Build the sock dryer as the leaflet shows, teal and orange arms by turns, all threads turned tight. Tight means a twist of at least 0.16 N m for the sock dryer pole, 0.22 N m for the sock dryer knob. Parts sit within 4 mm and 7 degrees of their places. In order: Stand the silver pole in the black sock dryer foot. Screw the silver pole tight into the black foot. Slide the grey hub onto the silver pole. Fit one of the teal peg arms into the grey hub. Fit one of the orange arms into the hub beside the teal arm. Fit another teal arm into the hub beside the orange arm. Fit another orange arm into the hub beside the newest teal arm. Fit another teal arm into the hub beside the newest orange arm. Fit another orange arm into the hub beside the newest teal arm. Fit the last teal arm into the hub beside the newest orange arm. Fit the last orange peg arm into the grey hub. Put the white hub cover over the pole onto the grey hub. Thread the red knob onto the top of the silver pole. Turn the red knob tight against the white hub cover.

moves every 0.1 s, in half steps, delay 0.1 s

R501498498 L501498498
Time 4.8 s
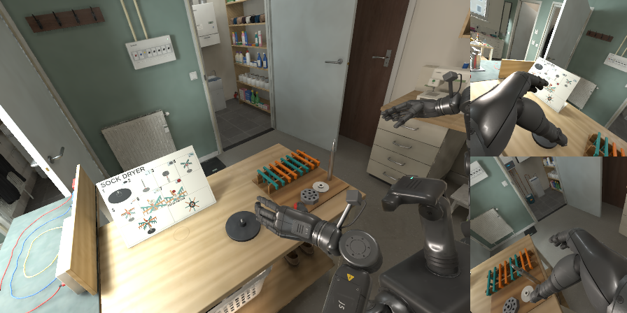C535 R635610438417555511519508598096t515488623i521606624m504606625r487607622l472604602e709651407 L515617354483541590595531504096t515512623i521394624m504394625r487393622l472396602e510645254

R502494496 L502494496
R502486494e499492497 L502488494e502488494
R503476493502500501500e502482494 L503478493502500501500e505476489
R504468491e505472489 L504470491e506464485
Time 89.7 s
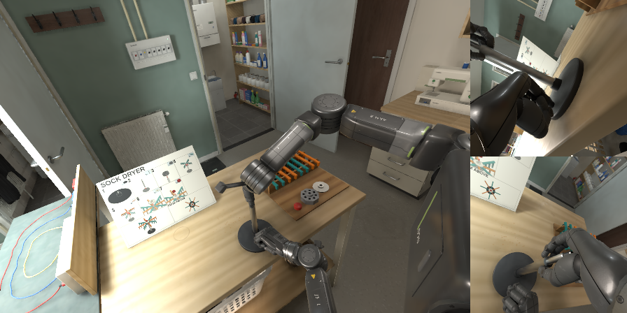C535 R494642382500600500475500597016t517532624i524563625m506564626r490543556l478541551e561578402 L497687368436574519537551422000t521456580i517449625m506457575r490460566l478462560e531667261

R503500499500376500500t499498500i500502500m500502500e592494560
R500500500500378500500t499497500i500503500m500503500
R498500499500386500500e582502543 Li500501499
R499500497499396502500t500498500r500499502l500499502e564494529
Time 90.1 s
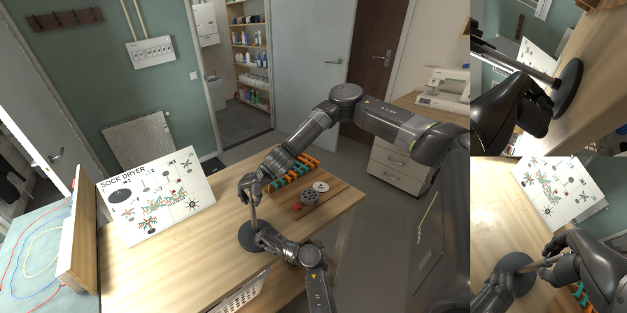C535 R495643382501600500412501547022t517529624i524566625m506566626r490543556l478541551e577576414 L497687368436574519537551422000t521456580i517448626m506457575r490460566l478462560e530667261

R498498499499406502500t499498500r500496504l500499504 Li500501499
R498498499499416502500r500499505l500499503 Li500501499
R497498501499422502500r500499503l501499505 Li500501499
R497498501497424501500r500501505l501499504
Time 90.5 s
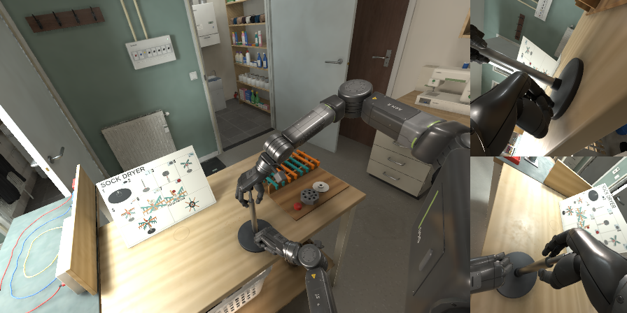C535 R495643382501600501401501487025t516527624i524567625m506567626r490541560l478540555e587576418 L497687368436574519537551422000t521456580i517449625m506457575r490460566l478462560e531666261

R497498501500424500500l501499504e498560506
R496498498499424502500
R498500499499420502500r500500502e475580492 Li500502499
R498500499500404500500e449578476
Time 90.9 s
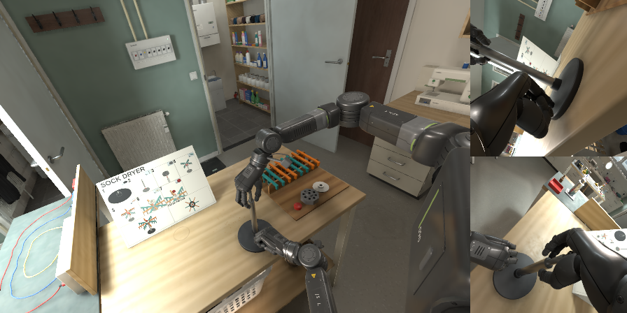C535 R495642382500600500421500439025t516527624i524567625m506567626r490541564l479539559e587585419 L497687368436574519537551422000t521456580i517449625m506457575r490460566l478462560e531666261

R499502497500396500500r500499501
R496498498499426502500r500499501
R497500501
hold
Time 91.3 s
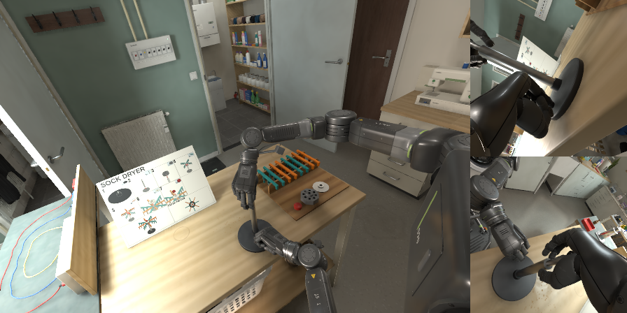C535 R495642382499600499465499406025t516527624i524567625m506567626r490540566l479539559e576596414 L497687368436574519537551423000t521456580i517449625m506457575r490460566l478462560e530667261

hold
R500500500501500498500
hold
hold
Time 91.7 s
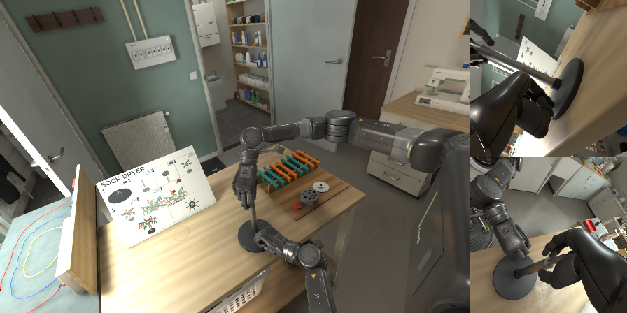C535 R495643382500600500466500406025t516527624i524567625m506567626r490540566l479539559e576596414 L497687368436574519537551423000t521456580i517449625m506457575r490460566l478462560e530667261

R498498499500504500500t499504500i500495500m500494500
R498498499500516500500
R498500499502552501500
R498500499502586501500t501506498i499497499m500496498e560476532
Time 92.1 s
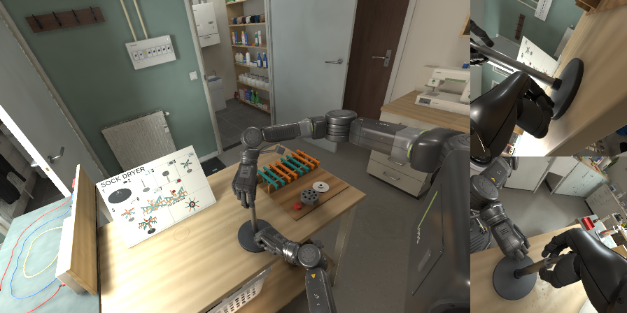C535 R495643382500600500458500409018t515530624i524563625m506563626r490540566l479539559e577596414 L497687368436574519537551423000t521456580i517449625m506457575r490460566l478462560e530667261

R500498500500596500500t502520493i498491497m500490495r500500497l500501498
R501498498497590501500t504531487i497485494m500485492l501500497
R499496497499584502500m499484492r500500497e528458512
R499496497500580500500i498485494r500500497l501501498e514450504 Le501496498
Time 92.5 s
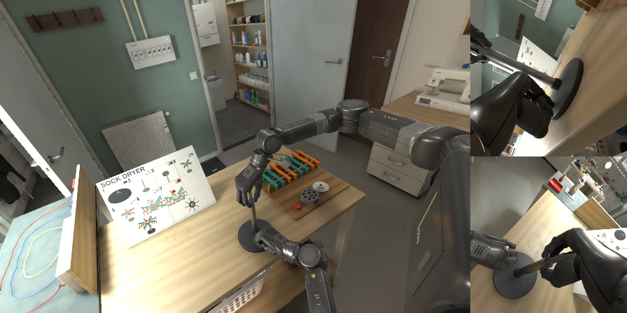C535 R495643382500600500413500451013t514533623i524561625m507562625r490540563l479539557e587591419 L497687368436574519537551423000t521456580i517449625m506457575r490460566l478462560e530667261

R499498497500578500500t504526489i498486495m499484493r500500497l500500498
R498498499500578500500t503522492i498488496m500486494l500500498
R498498499500586500500t503518493i498490496m501489495r500500497l500500498e472482488
R498498499500594500500t502515495i498492497m500490496l500501498
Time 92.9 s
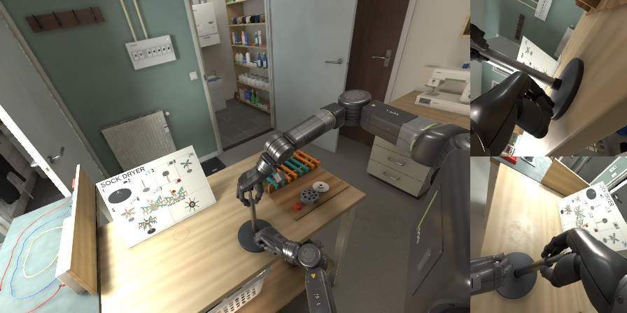C535 R495643382500600500400500503013t515534623i524561625m505562625r490540560l479539555e588584420 L497687368436574519537551422000t521456580i517449625m506457575r490460566l478462560e531667261

R498498499500604500500t502512496i498493498m500492497r500501497l500501498
R498498499500612500500t501508498i498494499m500493498l500501498
R497498501500616500500t501509497i498493498m500492497e414500453
R499498502501618498500t500506498i499494498m500494497r499501499l500501499
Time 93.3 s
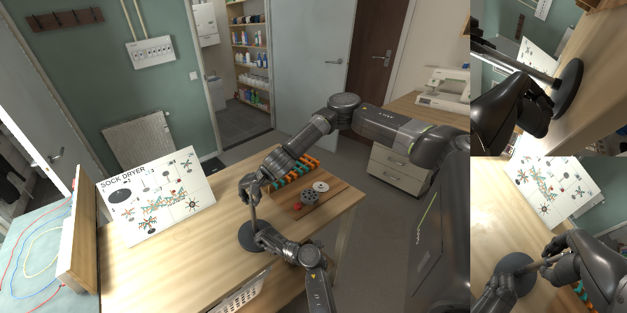C535 R495643382499600499427500569014t516533624i524562625m506562626r490541557l478541552e577583415 L497687368436574519537551423000t521456580i517449625m506457575r490460566l478462560e530668261

R500498500501620498500t500506498i499495498l500501499e411496434
R503498499501620498500t500507498i499496499m500496498e416476427 Li500502499
R503496499501594498500t500511497i499495498m500494498r500502499e440472442
R503496499501550498500t501516495i498492497m500492497
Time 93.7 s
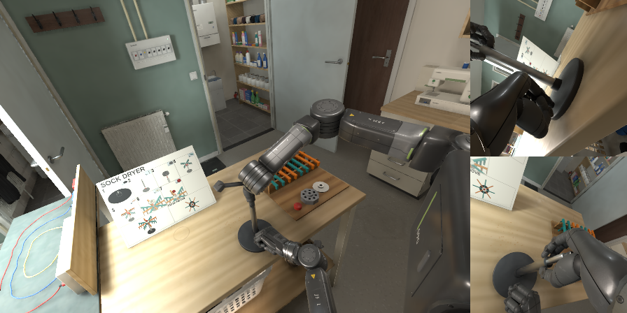C535 R495643382500600500500500600015t516532624i524562625m506562625r490542557l478542551e560582402 L497687368436574519537551423000t521456580i517449625m506457575r490460566l478462560e531667261

Rt501519494i498490497m500490496
R504498502500502500500t501520493i498489496m500489495
Ri498488496
R502498501500492500500t500515495i498491497m500492497
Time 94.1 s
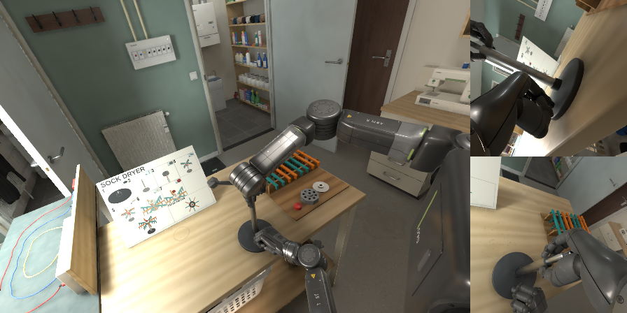C535 R495643382500600500514500599013t516533624i524561625m506561625r490543556l478542551e556580398 L497687368436574519537551423000t521456580i517449625m506457575r490460566l478462560e531667261

R502498501500452500500t500505498i499497499m500497499
R502498501500410500500t500499500i500501500m500501500e557476550
R502498501500386500500t500499500i500502500m500502500
R502498501500380500500t499499500i500502500m500503500e585482562
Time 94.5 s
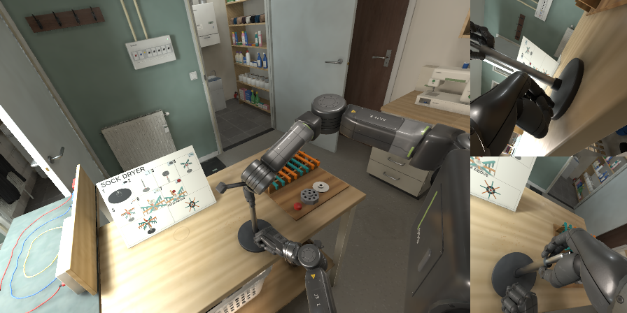C535 R495643382500600500475500597016t517531624i524563625m506562625r490543556l478542551e561578403 L497687368436574519537551423000t521456580i517449625m506457575r490460566l478462560e531667261

R500498500498380499500t499498500i500502500m500503500
R498498499497386501500i500502500
R498498499499424502500i500502500e558500531
R498498499501466503500t500499500m500502500r500499502l500499501
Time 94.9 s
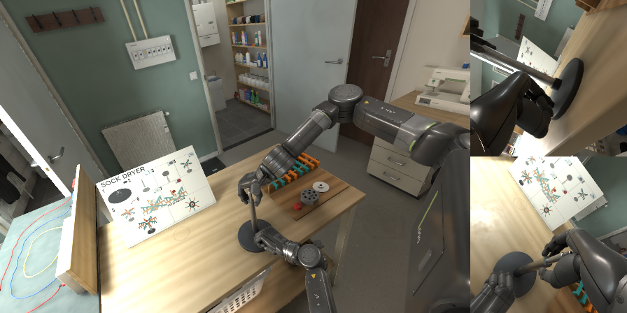C535 R495643382501600500414501551021t516529624i524565625m506565625r490543556l478542551e577577414 L497687368436574519537551423000t521456580i517449625m506457575r490460566l478462560e531667261

Rt500498500r500500504l501497503
Rt499498500r500499505l500499504
R498500499r500497505l500499503
R500500500498502499500t499503501i499495500m500495500r500498507l501499506
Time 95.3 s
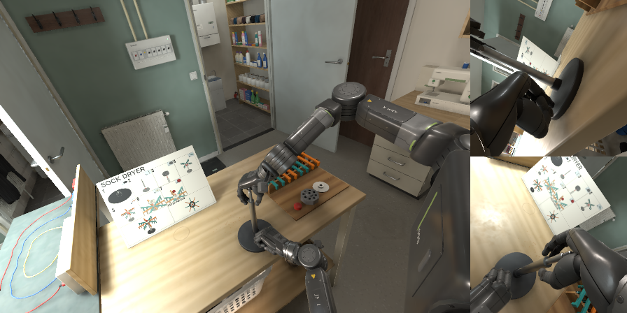C535 R495642382500600501411499545024t515527624i524567625m506567625r490542560l478540554e580576415 L497687368436574519537551423000t521456580i517449625m506457575r490460566l478462560e530667261

R500500500498506499500l501499505
R498500499500508500500t500504500i500495500m500495500r500500503
R498500499500508500500t500501500i500499500m500499500
R499500497500530500500t501510497i499494498m500495498r500500499l500500499
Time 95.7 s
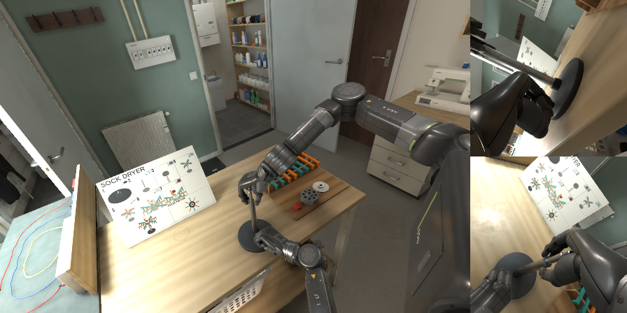C535 R495642382500600500412500548017t515530625i524563626m506563626r490540566l479539559e580576415 L497687368436574519537551423000t521456580i517449625m506457575r490460566l478462560e530667261

R499500497500572500500t502523492i498488496m500489495r500500497l500500498
R499500497501604498500t504534484i497482493m499483492l501500497e422500454
R498500499501616498500t505533484i497482493m499483492r500500497 Li501503499
R498498499501594498500t505530486r500500497l501501497
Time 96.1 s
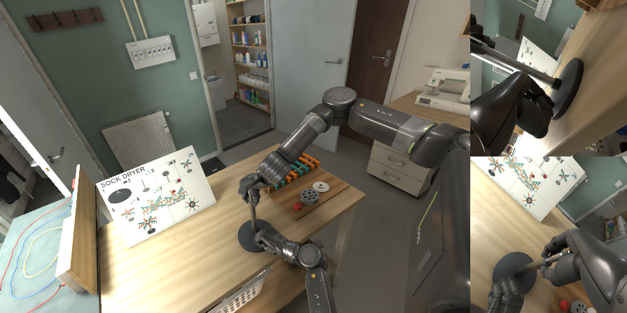C535 R495643382500600499448500585013t514534623i525562625m506561625r490540564l479539557e571577410 L497687368436574519537551423000t521456580i517449625m506457575r490460566l478462560e531667261

R498498499502550501500t504523491i497486495m500489495r500500497
R500498500500514500500m500488495r500500497l500500498
R499498502500502500500t503518494i497489497m500490496r500500497l500500498
Rt503516495m499492497l500500498
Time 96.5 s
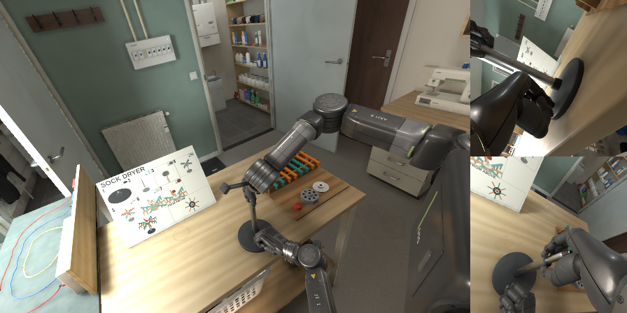C535 R495643382500600500478500597013t515534624i525562625m507561625r490540560l479540554e562579404 L497687368436574519537551423000t521456580i517449625m506457575r490460566l478462560e531667261

R498498499500494500500t502512497i498492498m499494498
R500500500500466500500t501505499i500498499m500498499r500500501l500500501e522488516
R500500500500438500500t500500499i501501500m501501500
R500500500500420500500t500500499i501501500m501502500
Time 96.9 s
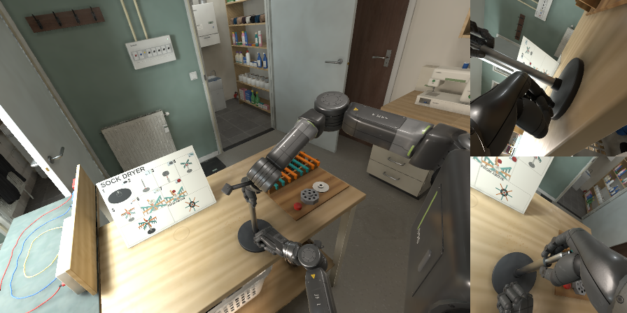C535 R495643382500600500464500593015t515532624i524563626m506561625r490540559l479540553e564578405 L497687368436574519537551423000t521456580i517449625m506457575r490460566l478462560e531667261

R500500500500416500500t500499500i500502500m500502500e563496542
R498500499500414500500t500498500m500502500
R498498499500420500500t500496500i500504500m500504500
R496500500500448500500m500504500 Li500503499
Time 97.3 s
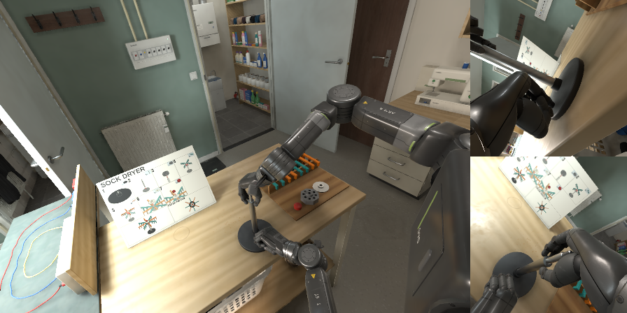C535 R495643382500600500419500558019t515530624i525565626m506564625r490540560l479540554e576576413 L497687368436574519537551423000t521456580i517449625m506457575r490460566l478462560e531667261

R495500502i500501500
Rm500501499r500500502l500500502
R496500500i499499500m500499500r500501503
Rt500499501m500499500r500500504
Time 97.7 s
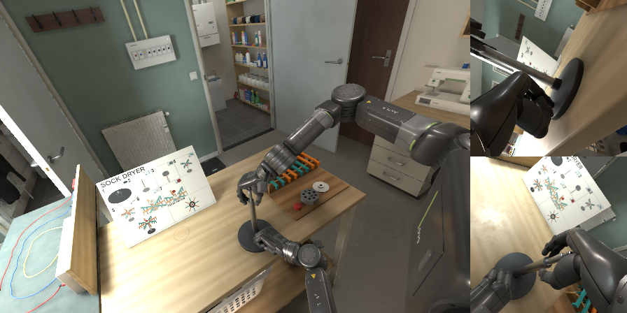C535 R495643382500600500411500545025t515528624i525567626m506568625r490540561l478540555e580577416 L497687368436574519537551423000t521456580i517449625m506457575r490460566l478462560e531667261

Rr500501503l500500502
Rr500500502
R498498499500502500500t500505500i500493500m500495500r500500502l501499503
R498498499500504500500t500506500 Li500503498
R498500499500506500500t500506500m500495500
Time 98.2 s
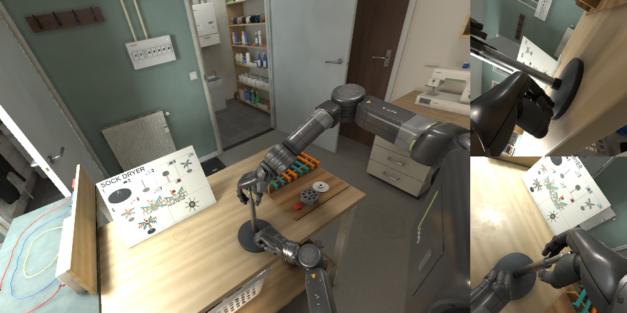C535 R494643383500600500411500545023t515527625i524566626m506566625r490541565l478539558e580578416 L497687368436574519537551423000t521456580i517449625m506457575r490460566l478462560e531667261

R498500499500508500500t501504499i499497499m500499499
R498500499500532500500t502515495i498492497m500495497r500500498l500501499e474490485
R498500499500572500500t503525490i498488495m499491495r500500497l500500497
R496500500500604500500
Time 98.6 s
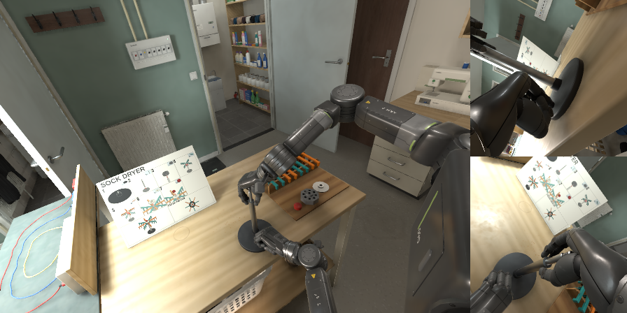C535 R495643382500600500416500554016t515531625i524561626m506562625r490540566l479539559e578577415 L497687368436574519537551423000t521456580i517449625m506457575r490460566l478462560e531667261

R496498500500616500500t504527489i497486495m499490496r500500497l501500497e414506442
R496498500501596498500t505529487i497485494m500489495r500500497
R497498501501552498500l501501498
Rt506528488r500500497l500500498
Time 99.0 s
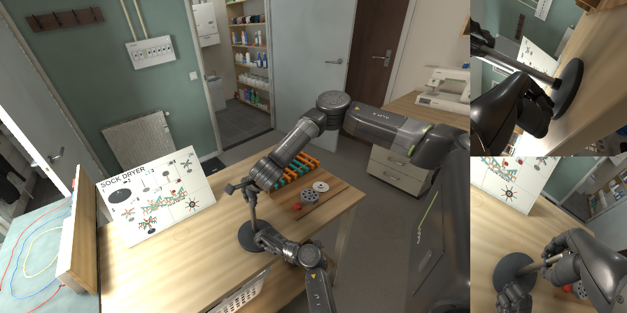C535 R494643382500600500471500596013t513533624i524561625m505560624r491540562l479539555e563578405 L497687368436574519537551423000t521456580i517449625m506457575r490460566l478462560e531667261

R499498502500502500500t506526489i497486495m500490496l500500498
Rt506525490i497487495m500491496r499500497l500500498
Rt506523491i497488495r499501498l500501498
R497498501500494500500t504517494i497491497m500494498l500501499 Li501504498
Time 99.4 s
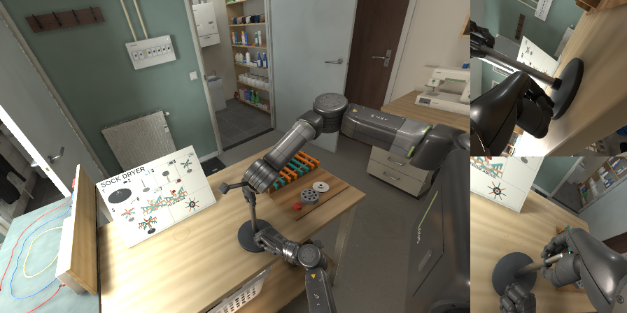C535 R495643382500600500478500597013t513533624i525560625m506561624r490540559l479539553e562578403 L497687368436574519537551423000t521456580i517449625m506457575r490460566l478462560e531667261

R497498501500468500500t501506498i499497499m500498499r500500501l500500501
R497498501500438500500t499500500i501500500m500501500
R497498501500418500500t500499500i501501500r501499501e560488543
R497498501500414500500t500499500i500502500m500502500
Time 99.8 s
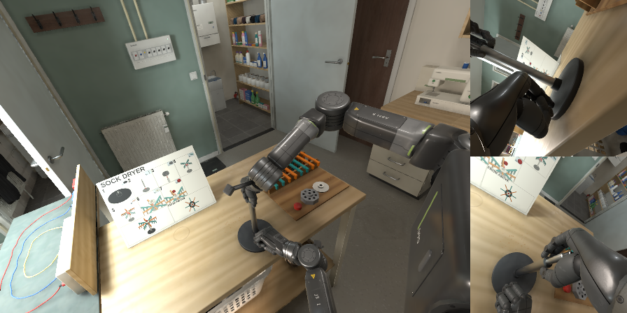C535 R494643382500600500458500591015t513531624i525561625m506561624r490540559l479540553e566578407 L497687368436574519537551423000t521456580i517449625m506457575r490460566l478462560e531667261

R500498500500416500500t500499500i500503500m500503500
R500500500500422500500t499497499i500504500m500504500
R500500500500448500500m500502500e541500522
R498500499
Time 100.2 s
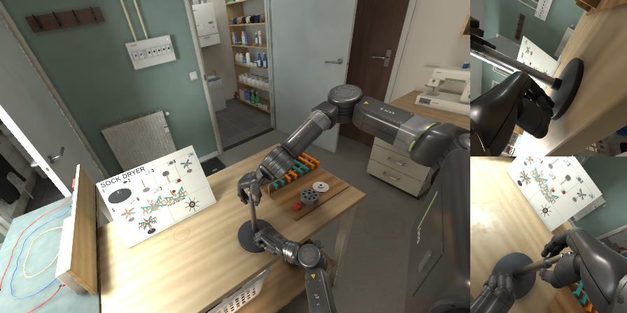C535 R494643383500600501415500553021t514528624i525564625m506564624r491540559l479540553e578577415 L497687368436574519537551423000t521456580i517449625m506457575r490460566l478462560e530667261

Rt501499500i499502500r500500502l501499502
R498500499498500499500t501500501m500501501l500499504
Rt502500501i499501500r499501504l500499503
Rr499501504
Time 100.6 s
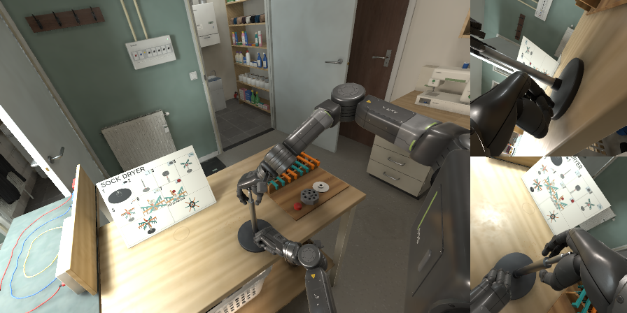C535 R494643382500600500411500545025t514526624i524567625m506565624r491540560l479539555e580577415 L497687368436574519537551423000t521456580i517449625m506457575r490460566l478462560e530667261

R498498499m500501500l500500502
R498498499500502500500t500505500i500495500m500496500r500500503l500500503
R498500499500506500500
R498500499500508500500i500495500m500496500
